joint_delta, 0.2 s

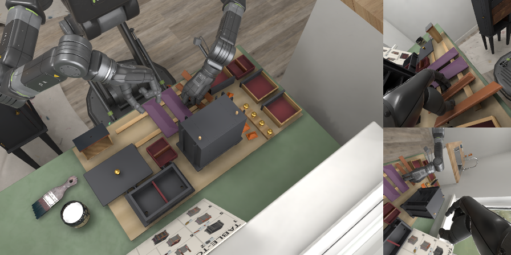R joints 88 40 -47 92 89 -80 -54, 566 -154 1133, 57 0 -82, -1 100 0, 20, tips 15 22 124, 15 71 126, 6 44 74, -10 40 66, -21 39 60. L joints 60 34 -64 93 85 -66 -40, 465 65 804, 0 0 -100, -6 100 0, 30, tips 15 -25 124, 24 -69 125, 7 -69 125, -10 -40 66, -22 -39 59. Torso joints 255. Base. Camera 967 -325 1887, -34 26 -90, 59 81 1

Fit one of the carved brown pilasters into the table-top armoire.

R500500500500500500500501t500500500i500500500m500500500r500501499l500500500 L500501500503500499502499t500500500i500500500m500500500r500499500l500500500 B500500500
